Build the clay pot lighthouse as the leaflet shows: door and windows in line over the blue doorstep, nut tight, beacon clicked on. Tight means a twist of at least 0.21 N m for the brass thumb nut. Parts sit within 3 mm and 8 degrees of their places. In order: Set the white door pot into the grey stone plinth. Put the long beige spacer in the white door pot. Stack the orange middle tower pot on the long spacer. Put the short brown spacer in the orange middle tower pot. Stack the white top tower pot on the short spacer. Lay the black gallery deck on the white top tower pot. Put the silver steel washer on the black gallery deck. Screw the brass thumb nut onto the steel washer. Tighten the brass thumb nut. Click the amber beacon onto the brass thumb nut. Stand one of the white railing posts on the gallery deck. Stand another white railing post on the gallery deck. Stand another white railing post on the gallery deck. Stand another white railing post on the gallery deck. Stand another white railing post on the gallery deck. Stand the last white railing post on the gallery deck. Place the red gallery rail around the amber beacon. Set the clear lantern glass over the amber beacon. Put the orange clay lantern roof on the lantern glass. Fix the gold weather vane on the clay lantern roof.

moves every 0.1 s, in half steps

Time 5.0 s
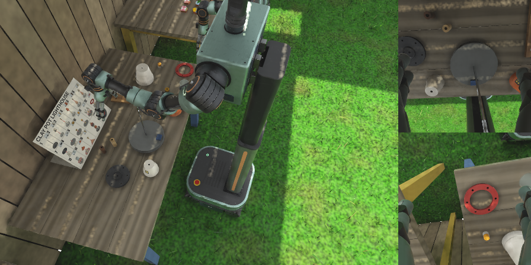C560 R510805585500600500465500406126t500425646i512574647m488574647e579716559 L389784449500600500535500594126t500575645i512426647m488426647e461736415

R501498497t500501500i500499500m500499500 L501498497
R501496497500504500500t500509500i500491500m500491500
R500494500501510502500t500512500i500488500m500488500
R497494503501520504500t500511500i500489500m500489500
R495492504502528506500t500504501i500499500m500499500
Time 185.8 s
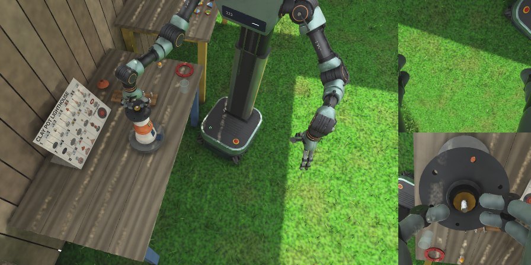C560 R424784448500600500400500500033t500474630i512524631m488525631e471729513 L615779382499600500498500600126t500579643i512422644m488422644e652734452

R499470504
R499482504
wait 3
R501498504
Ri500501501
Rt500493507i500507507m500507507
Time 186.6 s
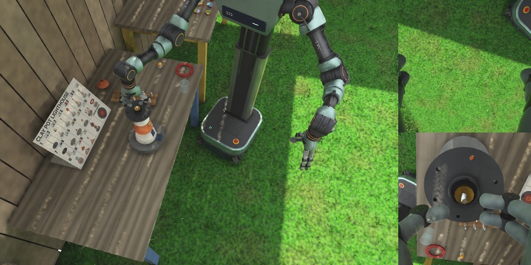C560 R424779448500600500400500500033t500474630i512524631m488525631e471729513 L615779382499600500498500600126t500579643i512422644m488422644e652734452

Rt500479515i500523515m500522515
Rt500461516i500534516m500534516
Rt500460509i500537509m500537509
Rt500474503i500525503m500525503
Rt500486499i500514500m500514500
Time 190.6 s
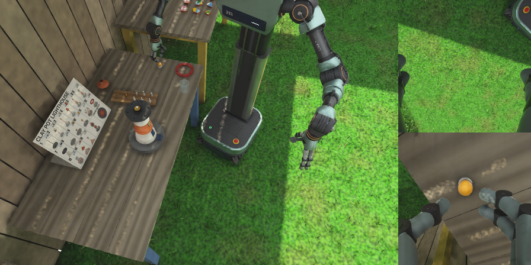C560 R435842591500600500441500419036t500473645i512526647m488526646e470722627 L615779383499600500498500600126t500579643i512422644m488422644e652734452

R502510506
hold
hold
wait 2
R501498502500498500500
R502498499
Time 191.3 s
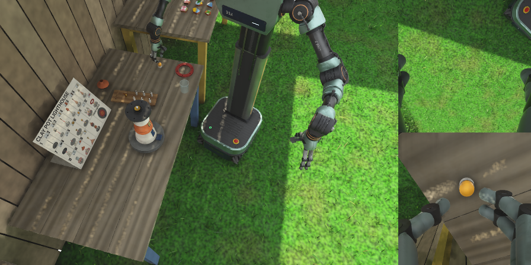C560 R435844592500600500443500418036t500473645i512526647m488526646e472723626 L615779383499600500498500600126t500579643i512422644m488422644e652734452

R502500499
hold
hold
R501500502
R498516501
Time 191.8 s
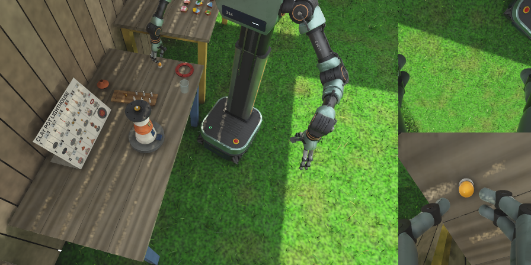C560 R435844592500600500443500418036t500473645i512526647m488526646e472724626 L615779383499600500498500600126t500579643i512422644m488422644e652734452

R498534501501502502500
R501550502
R501554502
R502544499
R503526501
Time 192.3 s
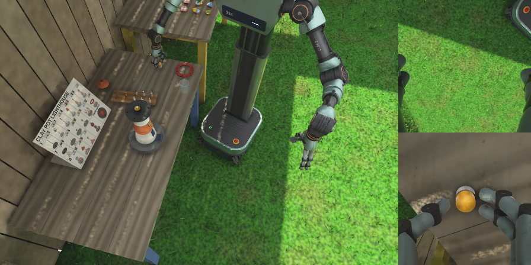C560 R435856591500600500442500419036t500473645i512526647m488526646e479738620 L615779383499600500498500600126t500579643i512422644m488422644e652734452

R501512502
hold
hold
Rt500504500i500496500m500496500
Ri500495500
Rt500504500m500496500
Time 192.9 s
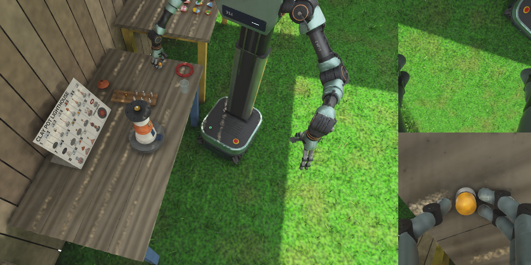C560 R435857592500600500442500418031t500475645i512523647m488523646e480739619 L615779383499600500498500600126t500579643i512422644m488422644e652734452

Rt500504500i500495500m500496500
Rt500504500i500495500m500496500
Rt500504500i500495500m500496500
Rt500504500i500495500m500496500
Rt500504500i500495500m500496500
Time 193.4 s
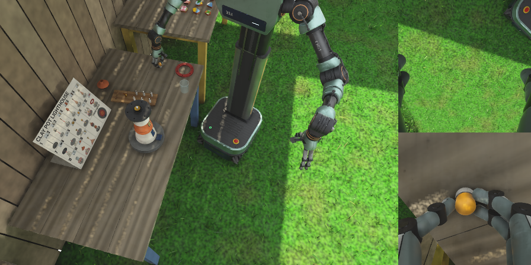C560 R435857592500600500442500418020t500480645i512518647m488518646e480739619 L615779383499600500498500600126t500579643i512422644m488422644e652734452

Rt500499500i500500499m500496500
Ri500501500m500495500
Rt500505498i500496498m500498499
Rt500515495i500488497m500492497
R503496501t500517494i500487496m500492496
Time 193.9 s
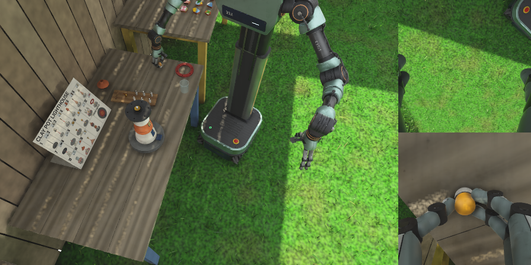C560 R435857592500600500442500418017t500481645i512516646m488515647e480739619 L615779383499600500498500600126t500579643i512422644m488422644e652734452

R503484501t500517493i500487495m500489495
R501470502t500517493i500485494m500488495
R499470503
R501476502
hold
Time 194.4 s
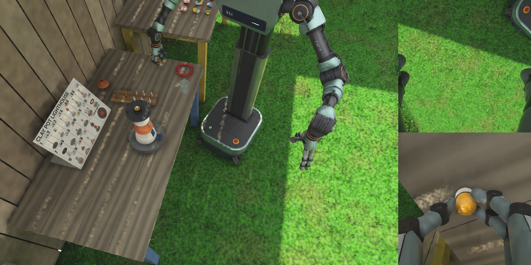C560 R435852592500600500442500418015t500483645i512515646m488515646e477733623 L615779383499600500498500600126t500579643i512422644m488422644e652734452

hold
R500498500
hold
R501496497
R499488485
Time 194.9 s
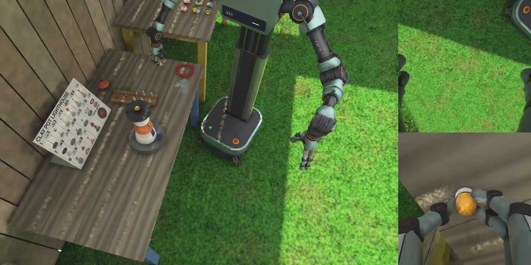C560 R435851591500600500442500419015t500483645i512515646m488515646e477733623 L615779383499600500498500600126t500579643i512422644m488422644e652734452

R497478467
R494464443
R492452420498498501500
R489444410
R488444409
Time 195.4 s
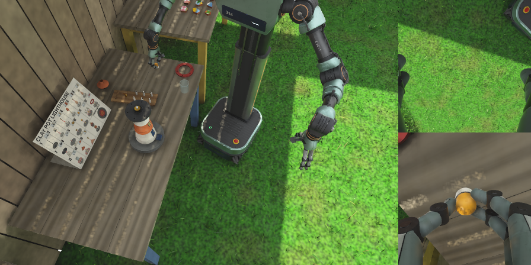C560 R432839572499600500443499418015t500483645i512515646m488515646e472731621 L615779383499600500498500600126t500579643i512422644m488422644e652734452

R488442407
R490442406500498500500
R488444409
R487442405497498499500
R487442405
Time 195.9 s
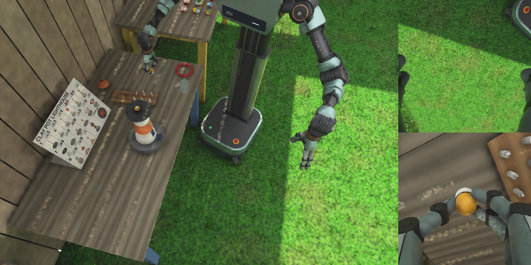C560 R428826549500600499444499417015t500483645i512515646m488515646e468737612 L615779383499600500498500600126t500579643i512422644m488422644e652734452

R484442408500498500500
R484442408500498500500
R483444411498498501500
R481444411498498501500
R480440407498498501500
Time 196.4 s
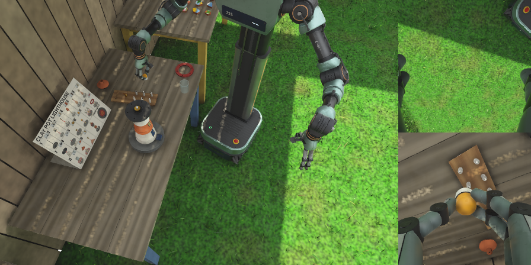C560 R423810523500600498445498416015t500483645i512515646m488515646e467748591 L615779383499600500498500600126t500579643i512422644m488422644e652734452

R481440407
R484440408500498500500
R487440409500496500500
R489440410498496501500
R495440408
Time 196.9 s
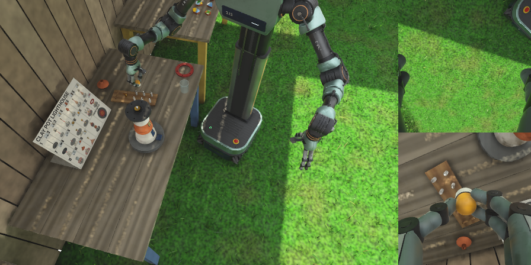C560 R418794498500600498447498415015t500483645i512515646m488515646e465751562 L615779382499600500498500600126t500579643i512422644m488422644e652734452

R499440409498498501500
R506440409
R512440409498498501500
R516442409
R518444408499498503500
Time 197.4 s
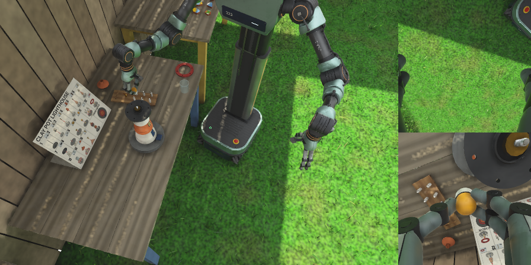C560 R420777469500600496449497414015t500483645i512515646m488515646e466743534 L615779382499600500498500600126t500579643i512422644m488422644e652734452

R521448410
R522456413498498501500
R522472424
R517494447498498501500
R510510473
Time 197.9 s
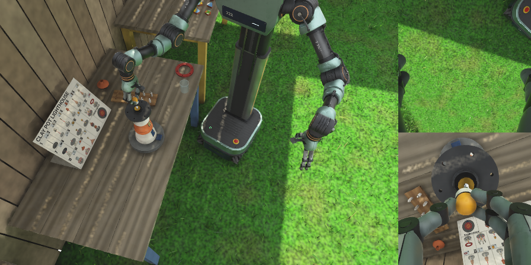C560 R425770449500600496451496413015t500483645i512515646m488515646e470731515 L615780382499600500498500600126t500579643i512422644m488422644e652734452

R502516493
R498512505
hold
hold
Rt500516493i500484493
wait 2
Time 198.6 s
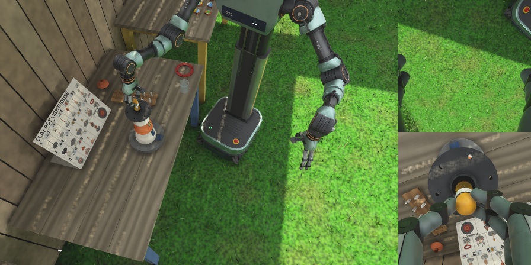C560 R424773449500600496451496413015t500483645i512515646m488515646e470731515 L615779382499600500498500600126t500579643i512422644m488422644e652734452

hold
R498498507
hold
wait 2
R501500502
R501506502
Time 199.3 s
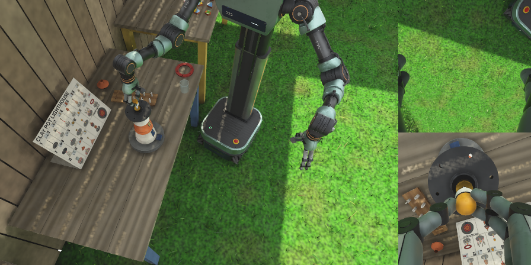C560 R424773449500600496451496413015t500483645i512515646m488515646e470731515 L615779382499600500498500600126t500579643i512422644m488422644e652734452

R501510502
R499510504
R499508504
R499510504
R501510504
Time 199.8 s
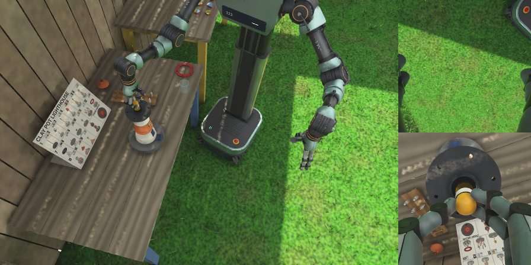C560 R424776449500600496451496413015t500483645i512515646m488515646e471732516 L615779382499600500498500600126t500579643i512422644m488422644e652734452

R501510502
R501510502
R499508504
R499508504
R499512504t500517493i500483493m500487495
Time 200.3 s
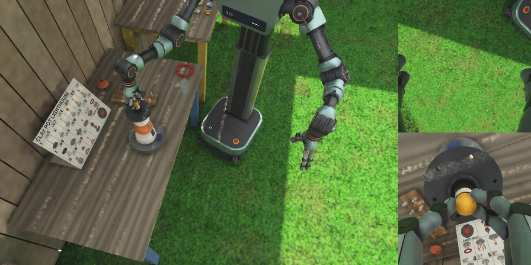C560 R424778449499600495451496413014t500483645i512515646m488515646e471732516 L615779383499600500498500600126t500579643i512422644m488422644e652734452

R499516504t500519492i500481492m500486495
R499520504t500521490i500479490m500484493
R499522504t500522490m500483493
hold
R499520504t500523489i500481492
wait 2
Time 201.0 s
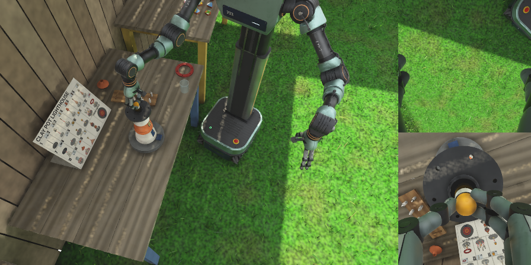C560 R424779449499600495451495413014t500484644i512515646m488515646e471732516 L616779383498600500498500600126t500579643i512422644m488422644e652734452

hold
R499510504
R499500504
R499496504
R499492504
hold
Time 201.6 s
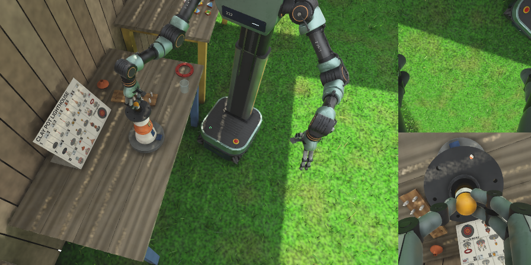C560 R424779449500600496451496413014t500484645i512515646m488515646e471732516 L615780382499600500498500600126t500579643i512422644m488422644e652734452

R499492504
hold
hold
hold
R501498504
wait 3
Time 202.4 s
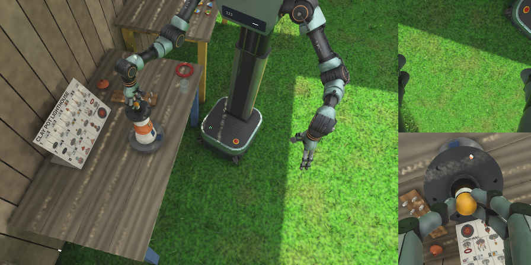C560 R424779449499600495451496413014t500484645i512515646m488515646e471732516 L615779382499600500498500600126t500579643i512422644m488422644e652734453

R499498504500500500500
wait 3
Rt500517493i500486495m500487495
Rt500505499i500496499m500496499
Rt500499500i500501500m500501500
Rt500498500i500502500m500502500
Rt500497500i500503500m500503500
Rt500496500i500505500m500505500
Rt500493500i500508500m500508500
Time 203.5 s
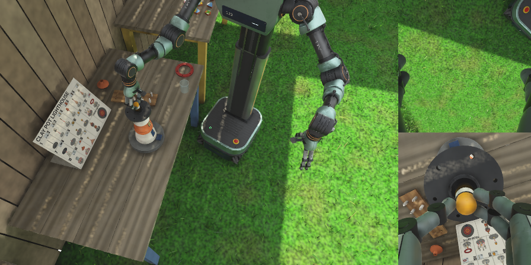C560 R424779449499600496451496413022t500480645i512519647m488518646e471732516 L615779382499600500498500600126t500579643i512422644m488422644e652734452

hold
Ri500504500m500504500
Ri500501500
R501494502
R501476502
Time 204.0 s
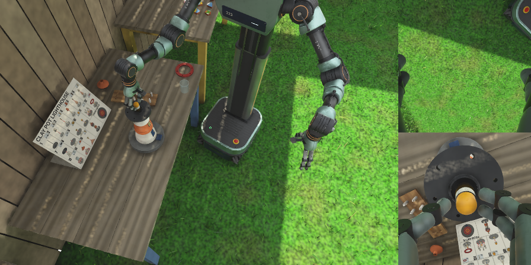C560 R424778449499600496451496413033t500474645i512525647m488524646e471732516 L615779382499600500498500600126t500579643i512422644m488422644e652734452

R499454504t500504500i500495500m500495500
R498436507
R490436514501500502500t500504500i500495500
R469466539500502506500t500501500i500499500m500499500
R450504562500504511500t500506498i500494498m500495498
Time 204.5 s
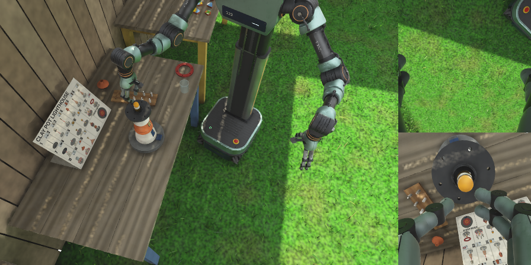C560 R423766451498600495451495413025t500478645i512520647m488520646e468731517 L615779382499600500498500600126t500579643i512422644m488422644e652734452

R449538576499506509500t500502500i500499500m500499500
R459556576501504508500t500504499i500496499m500496499
R473568571501504508500t500508498i500493498m500493499
R482576568500504506500t500501500i500498500m500499500
R489578565500502506500t500497502i500503501m500503501
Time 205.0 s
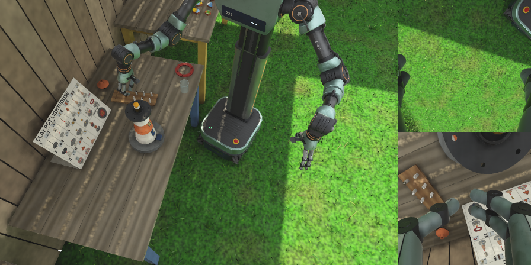C560 R412781472489599496447491416011t500486643i512514645m488514645e466744534 L615779383499600500498500600126t500579643i512422644m488422644e652734452

R491582565500502506500
R493582564500502506500
R493582564500504506500
R495582563500504506500
R494580561500502506500
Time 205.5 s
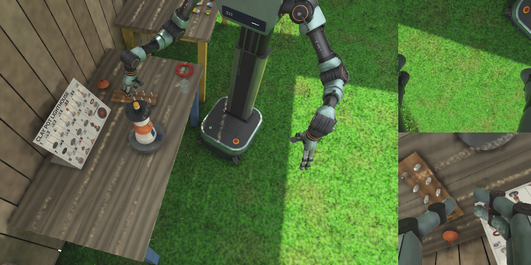C560 R410804489483598497446488417021t500480646i512519647m488519646e470753552 L615779383499600500498500600126t500579643i512422644m488422644e652734452

R494580561499502504500
R493580562499502504500
R491580563500502506500
R487580564500502506500
R484576563498504507500
